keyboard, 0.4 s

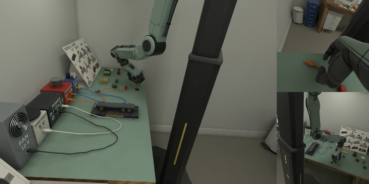R 25 469 1067, 13 96 24, 89 0 -46, 12, tips 22 34 128, 23 79 131, 8 53 89, -13 49 80. Base. Camera 1263, 4 46 89, 100 -9 0

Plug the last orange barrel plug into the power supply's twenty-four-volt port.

> d16 f24 w25 i2 l1
